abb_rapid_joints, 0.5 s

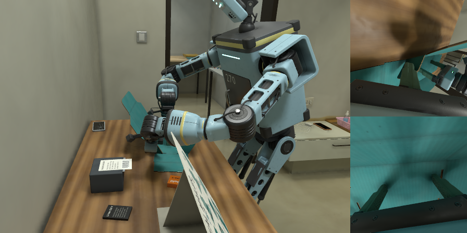R joints 83 26 -92 101 63 -82 85, 415 -83 795, 1 0 -100, -13 -99 0, 108. L joints 76 31 -70 72 106 -67 8, 523 90 840, -15 -69 -71, -24 -67 70, 0. Torso joints 462. Base. Camera 718 1097 1333, -26 -91 -33, -96 27 2
T_ROB_R: MoveAbsJ [82.6,26.3,-91.7,101.3,63.1,-81.8,84.7], vmax, fine, tool0;
T_ROB_R: g_MoveTo 107.6;
T_ROB_L: MoveAbsJ [75.8,30.6,-70.2,71.5,106.2,-66.8,8.0], vmax, fine, tool0;
T_ROB_L: g_MoveTo 0.0;
Set_torso [462.3];
Set_base [0.0,0.0,0.0];

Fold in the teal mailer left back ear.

T_ROB_R: MoveAbsJ [82.0,26.2,-92.2,100.7,62.6,-80.9,84.1], vmax, fine, tool0;
T_ROB_R: g_MoveTo 107.9;
T_ROB_L: MoveAbsJ [80.4,24.2,-76.9,76.4,98.4,-64.8,24.9], vmax, fine, tool0;
Set_torso [461.3];
Set_base [0.0,-0.1,0.0];
